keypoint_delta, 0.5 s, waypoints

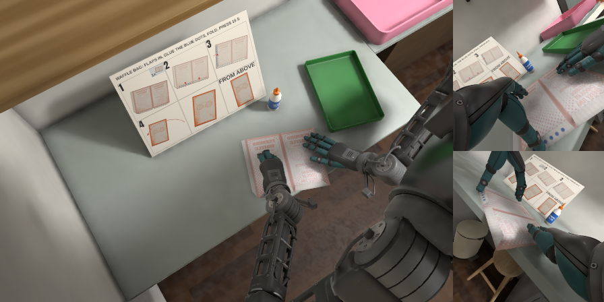R 328 1223 418, -14 98 13, -77 -19 60, 30, tips 55 104 74, 27 144 97, 4 153 102, -18 145 98. L 139 1162 361, -5 98 19, 14 19 -97, 96, tips 15 11 124, 21 -105 124, 4 -107 125, -12 -106 122. Base. Camera 2070, 0 94 35, 100 0 0

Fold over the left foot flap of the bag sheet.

R500505501497498503521507485t500500500i500500500m501481516r500500500 L499522506500499506502501494t501498501m500500500
